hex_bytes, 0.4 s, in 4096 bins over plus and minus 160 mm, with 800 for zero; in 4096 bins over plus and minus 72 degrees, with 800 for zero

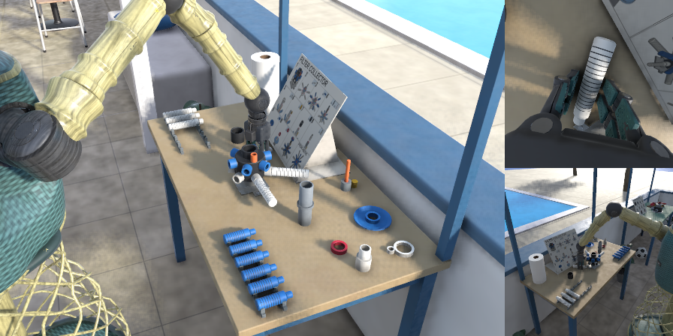R 3 955 1449, 0 100 0, 78 0 -63, 45. Base. Camera 1775, -1 57 82, 100 2 0

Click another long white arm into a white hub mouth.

802802804800800800FCC800800800
